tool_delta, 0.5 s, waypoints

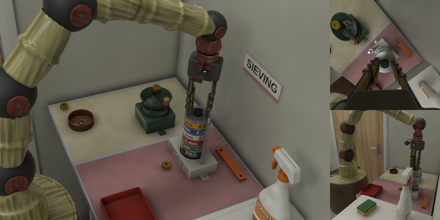R 160 869 1060, -1 100 -1, 96 0 -27, 39. Camera 1088, 4 64 77, 100 -7 0

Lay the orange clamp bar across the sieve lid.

R497498376500500500504
